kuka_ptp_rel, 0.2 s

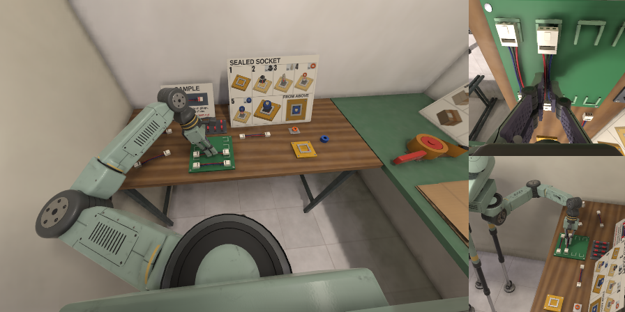R joints -72 80 78 112 76 94 47, 648 51 827, -7 -35 -93, 100 1 -7, 8. Torso joints 605. Base. Camera 230 -7 1327, 60 -6 -79, -9 -100 0

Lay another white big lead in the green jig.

PTP_REL {A1 -0.25, A2 -0.30, A3 0.84, A4 0.31, A5 0.93, A6 -0.32, A7 0.20}
GRIP(0.0)
